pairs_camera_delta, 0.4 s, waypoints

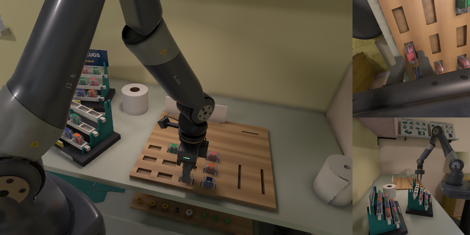R 32 152 690, -6 81 58, 24 -55 80, 29. Base. Camera 1320, 5 -81 -58

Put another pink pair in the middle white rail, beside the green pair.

position x=-1 y=+15 z=+10 grip=-3 | base forward=+0 left=+0 turn_left=+0.0
